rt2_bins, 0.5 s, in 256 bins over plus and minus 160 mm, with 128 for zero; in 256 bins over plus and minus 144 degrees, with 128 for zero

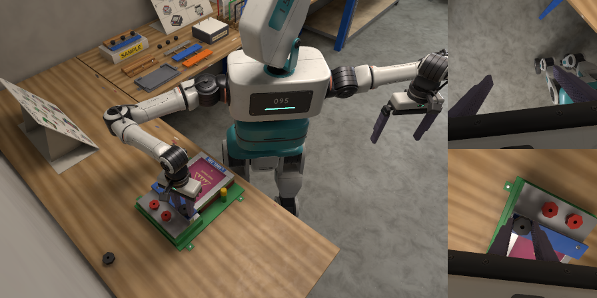R 381 -339 110, 1 0 -100, -51 -86 0, 38. L 280 349 289, 0 0 -100, 0 -100 0, 128. Base. Camera 932 -223 1026, -66 3 -75, 7 100 -2

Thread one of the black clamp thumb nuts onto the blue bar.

0 128 128 129 128 128 76 200 128 128 128 128 128 128 0 128 128 128
